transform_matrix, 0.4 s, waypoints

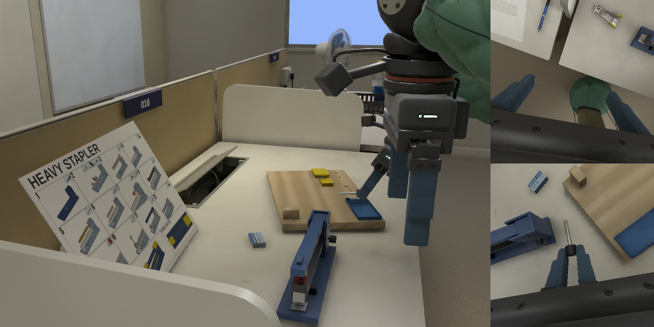R 580 -159 127, 49 -4 -87, -23 -97 -9, 14. L 589 372 310, 0 0 -100, 0 -100 0, 110. Camera 678 847 500, 16 -94 -30, -99 -16 0
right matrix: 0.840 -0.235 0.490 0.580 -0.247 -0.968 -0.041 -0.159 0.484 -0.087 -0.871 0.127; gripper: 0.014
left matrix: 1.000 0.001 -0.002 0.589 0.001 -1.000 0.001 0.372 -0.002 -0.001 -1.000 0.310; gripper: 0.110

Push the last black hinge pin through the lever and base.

right matrix: 0.768 -0.145 0.623 0.583 -0.123 -0.989 -0.078 -0.085 0.628 -0.016 -0.778 0.096; gripper: 0.000
left matrix: 1.000 0.000 -0.002 0.589 0.000 -1.000 0.000 0.372 -0.002 0.000 -1.000 0.309
